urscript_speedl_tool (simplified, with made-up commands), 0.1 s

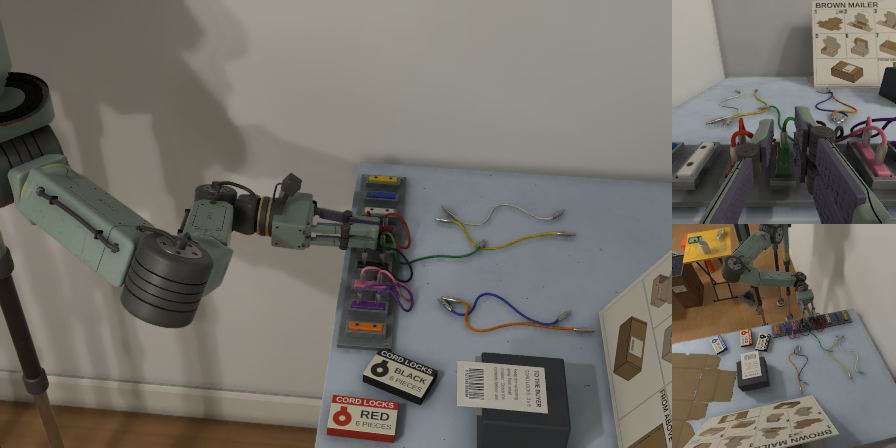R 51 961 1138, 99 8 -11, -11 1 -99, 20. Base. Camera 1015, 0 64 77, 100 0 0

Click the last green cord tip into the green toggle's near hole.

speedl(in_tool([0.118, -0.008, 0.015, -0.10, -1.17, 0.61]), a=5)
rq_move(213)
set_base([0.000, 0.000, 0.00])
